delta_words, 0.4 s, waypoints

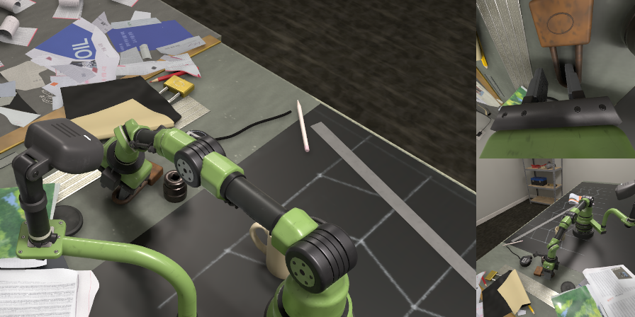R -189 1121 1069, -22 94 25, 82 31 -48, 33. Camera 1145, 3 70 72, 100 -4 0

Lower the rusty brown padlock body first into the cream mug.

R left 4 down 5 near 61 tipnear 7 ccw 20 tipright 11
